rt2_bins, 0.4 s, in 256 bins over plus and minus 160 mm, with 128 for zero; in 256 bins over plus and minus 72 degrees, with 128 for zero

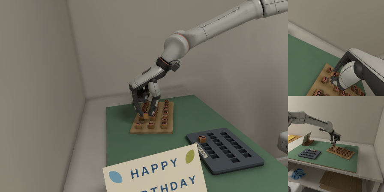R 686 -288 87, 2 -3 -100, 92 -39 3, 5, tips 21 45 176, 23 81 178, 9 62 97, -14 57 85, -30 57 77. Base. Camera 890 456 431, -25 -91 -34, -95 30 -9

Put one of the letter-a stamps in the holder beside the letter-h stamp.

0 89 194 130 124 135 138 255 128 128 128 128 128 128 128 128 125 127 128 126 128 128 127 128 128 128
